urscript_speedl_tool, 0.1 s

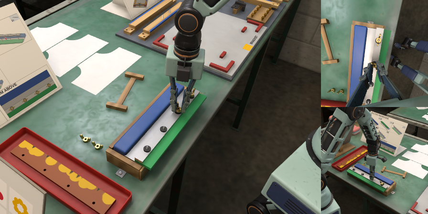R 87 605 625, 0 100 -1, 99 0 -14, 14. Base. Camera 1520, 4 70 71, 100 -5 0

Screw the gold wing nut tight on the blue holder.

speedl(in_tool([0.000, 0.000, 0.000, 0.00, 0.02, 2.21]), a=5)
rq_move(253)
set_base([0.000, 0.000, 0.00])
